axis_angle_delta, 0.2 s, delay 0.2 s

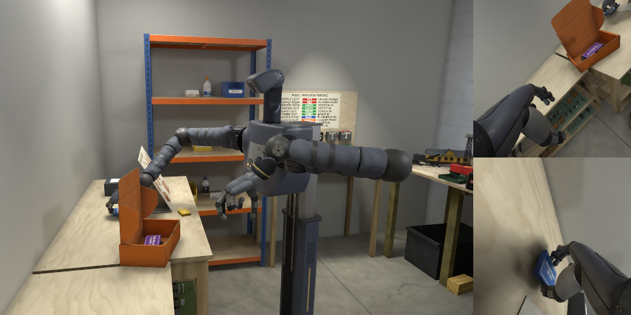R 593 -477 23, 0 -59 -81, 99 -11 7, 47, tips 14 16 124, 24 80 125, 7 77 126, -10 40 59, -21 41 53. L 356 342 248, 0 0 -100, -90 43 0, 65, tips 15 -7 124, 23 -87 125, 6 -87 125, -10 -40 66, -21 -39 59. Base. Camera 768 1199 607, -42 -89 -20, -91 42 1

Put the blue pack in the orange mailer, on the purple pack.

right position: -2.9 3.9 5.3; rotation: 0.31 0.68 -0.67 0.1; gripper: 3.2; thumb: 0.2 1.9 -0.3; index: 0.0 -0.9 -0.1; middle: 0.0 -1.1 -0.3; ring: -0.1 0.2 -0.2; little: 0.0 0.1 -0.3
left position: 0.0 0.0 0.0; gripper: 6.5; thumb: 0.0 0.0 0.0; index: 0.0 0.0 0.0; middle: 0.0 0.0 0.0; ring: 0.0 0.0 0.0; little: 0.0 0.0 0.0
base: 0.0 0.0 0.0
